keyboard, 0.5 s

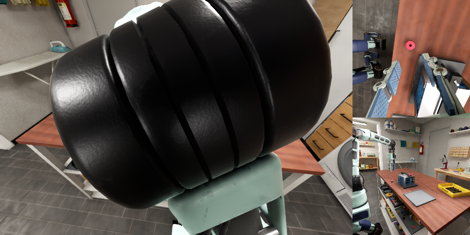R -80 355 409, 0 100 0, -33 0 94, 47. Base. Head 6 40. Camera 520, 0 64 77, 100 0 0

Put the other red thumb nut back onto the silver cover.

> a7 f78 s2 q54
